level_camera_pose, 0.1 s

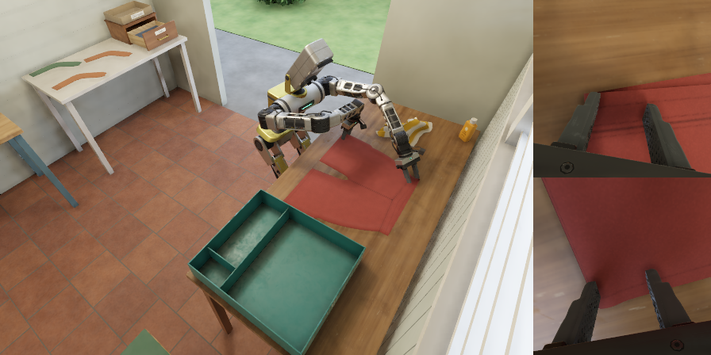R 395 1156 1350, -10 99 9, -68 -1 -73, 48. L 659 1154 1004, 33 77 -55, -86 0 -50, 45. Base. Camera 1180, -4 74 67, 100 5 0
R599789588490599509432499427048 L665789501533577445414500450045 B500500500

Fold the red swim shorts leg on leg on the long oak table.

R599790588 L665790501
